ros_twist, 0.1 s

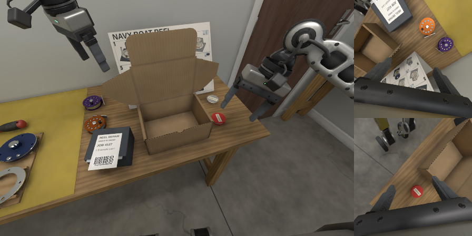R 391 -222 150, -6 34 -94, 37 88 30, 88. L 526 190 259, 7 -9 -99, 70 71 -2, 100. Base. Head -6 49. Camera 117 -8 458, 65 -7 -76, -10 -99 0

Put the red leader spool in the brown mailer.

right_twist: {linear: {x: 0.175, y: 0.018, z: -0.199}, angular: {x: -0.64, y: -0.15, z: 0.66}}
right_gripper: {position: 0.084}
left_twist: {linear: {x: 0.101, y: 0.181, z: -0.181}, angular: {x: 0.06, y: -0.07, z: -0.34}}
left_gripper: {position: 0.100}
cmd_vel: {linear: {x: 0.000, y: 0.000}, angular: {z: 0.00}}
head: {pan: 0.00, tilt: 0.00}
